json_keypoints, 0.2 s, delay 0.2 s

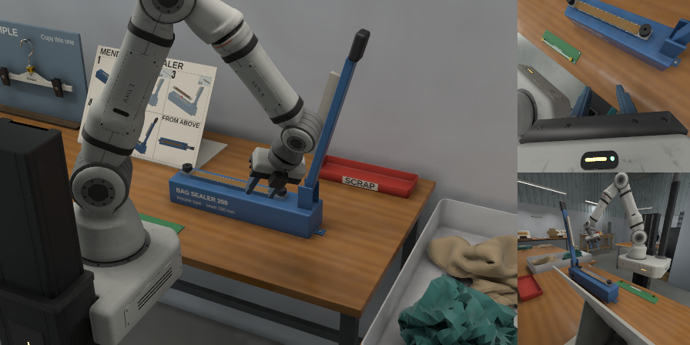R 302 -234 988, 20 51 -84, 58 -75 -31, 42. Base. Camera -928 -827 1803, 78 38 -49, 43 -90 -1
{"arm": {"points": [277.6, -294.8, 1088.5, 283.4, -210.4, 997.7, 319.8, -257.3, 978.1]}, "base": [0.0, 0.0, 0.000]}

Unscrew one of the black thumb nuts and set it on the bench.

{"arm": {"points": [381.1, -232.7, 1095.7, 356.8, -186.2, 983.3, 404.8, -225.2, 974.2]}, "base": [0.0, -0.1, -0.001]}
